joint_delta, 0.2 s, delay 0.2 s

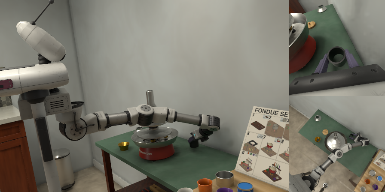R joints -10 89 118 36 112 103 -122, 909 99 58, -11 79 -60, 99 13 -1, 50. Torso joints 564. Base. Camera 124 -1309 652, 34 92 -19, 93 -36 -11

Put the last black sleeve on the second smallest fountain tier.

R384623473758493515492487 B500500500
